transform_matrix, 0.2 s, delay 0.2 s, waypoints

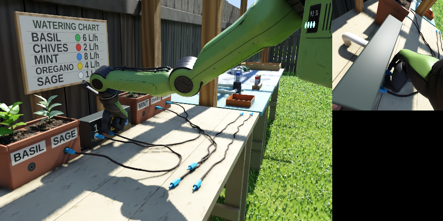R 559 -490 32, 20 21 -96, -48 -83 -29, 5, tips 17 33 106, 18 62 108, 6 45 62, -10 43 56. Base. Camera 343 396 370, 1 -96 -26, -100 -1 0
matrix: 0.854 -0.480 0.201 0.559 -0.516 -0.830 0.212 -0.490 0.065 -0.285 -0.956 0.032; gripper: 0.005; thumb: 0.017 0.033 0.106; index: 0.018 0.062 0.108; middle: 0.006 0.045 0.062; ring: -0.010 0.043 0.056
base: 0.000 0.000 0.000

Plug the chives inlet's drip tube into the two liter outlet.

matrix: 0.858 -0.440 0.264 0.551 -0.486 -0.862 0.143 -0.489 0.165 -0.251 -0.954 0.028; gripper: 0.000; thumb: 0.018 0.036 0.107; index: 0.018 0.058 0.108; middle: 0.006 0.043 0.074; ring: -0.010 0.040 0.067
